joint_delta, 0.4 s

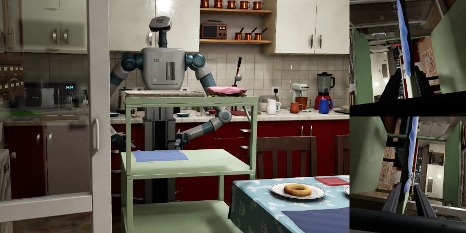R joints -28 34 -24 101 -142 -25 -106, 411 -246 805, 93 36 -9, 10 0 100, 36. L joints 12 29 -91 100 -80 -66 21, 412 25 804, 93 -34 -10, -11 0 -99, 36. Torso joints 840. Base. Camera 2793 -467 1301, -97 20 -12, 20 98 1

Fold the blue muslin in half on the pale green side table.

R501500499499500500500484 L500500500501500500499484 B500500500
